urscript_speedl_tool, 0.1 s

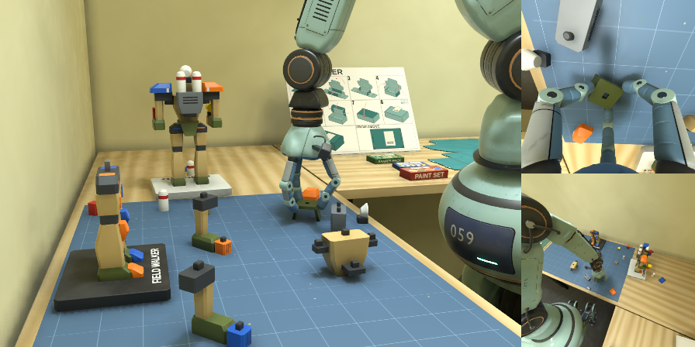R 86 283 950, 0 100 0, -97 0 24, 48, tips 0 -32 147, 28 16 147, -28 16 147. Base. Camera 1099, 0 23 97, 100 0 0

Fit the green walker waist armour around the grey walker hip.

speedl(in_tool([0.010, -0.003, -0.032, 0.00, 0.00, 0.00]), a=5)
rq_move(197)
set_thumb([0.000, 0.000, 0.000])
set_index([0.000, 0.000, 0.000])
set_middle([0.000, 0.000, 0.000])
set_base([0.000, 0.000, 0.00])
